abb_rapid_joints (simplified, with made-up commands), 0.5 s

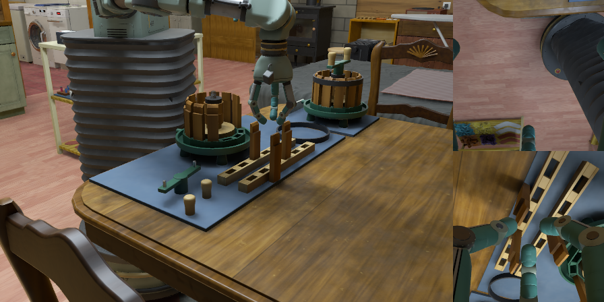R joints 98 52 -111 60 -107 95 9, 567 -488 877, 1 0 -100, -86 51 -1, 28, tips 0 -22 146, 19 11 147, -19 11 147. L joints 119 44 -99 116 -103 111 -55, 414 197 1044, 0 0 -100, 0 -100 0, 142, tips 0 82 147, 71 -41 147, -71 -41 147. Torso joints 310. Base. Camera 664 -1477 1186, -19 91 -37, 98 20 -1
T_ROB_R: MoveAbsJ [97.9,52.2,-110.8,60.4,-107.2,94.7,8.5], v10, fine, tool0;
T_ROB_R: g_MoveTo 28.5;
T_ROB_R: Set_thumb [0.0,-22.3,146.5];
T_ROB_R: Set_index [19.1,11.1,146.6];
T_ROB_R: Set_middle [-19.1,11.4,146.6];
T_ROB_L: MoveAbsJ [118.6,44.1,-99.3,116.1,-103.0,110.7,-55.4], v10, fine, tool0;
T_ROB_L: g_MoveTo 142.1;
T_ROB_L: Set_thumb [0.0,82.0,146.6];
T_ROB_L: Set_index [71.1,-41.0,146.5];
T_ROB_L: Set_middle [-71.1,-41.0,146.5];
Set_torso [309.8];
Set_base [0.0,0.0,0.0];

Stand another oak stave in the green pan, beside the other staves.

T_ROB_R: MoveAbsJ [96.3,51.0,-110.5,57.6,-106.7,93.2,6.0], v30, fine, tool0;
T_ROB_R: g_MoveTo 28.6;
T_ROB_R: Set_index [19.3,11.1,146.6];
T_ROB_R: Set_middle [-19.3,11.4,146.6];
